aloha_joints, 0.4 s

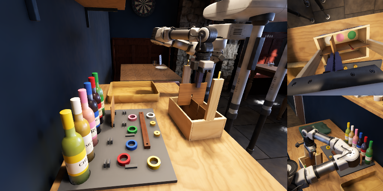R joints 20 105 -76 132 110 -91 -68, 466 256 198, 1 0 -100, -3 100 0, 3. Torso joints 684. Base. Camera 847 864 427, -17 -90 -40, -98 18 2
[0.352, 1.828, -1.319, 2.297, 1.918, -1.585, -1.191, 0.03, 0.684, 0.000, 0.000, 0.000]

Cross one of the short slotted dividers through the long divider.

[0.347, 1.797, -1.377, 2.320, 1.857, -1.559, -1.178, 0.00, 0.684, 0.000, 0.000, 0.000]
